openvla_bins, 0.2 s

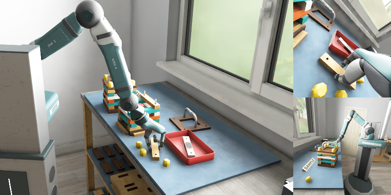R 37 208 1291, -3 94 34, 100 2 4, 12, tips 15 26 124, 15 64 125, 6 44 65. Base. Camera 714, 3 -92 -38

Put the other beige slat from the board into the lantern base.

128 127 128 128 128 128 0 128 128 128 128 128 128 128 128 127 128 128 128
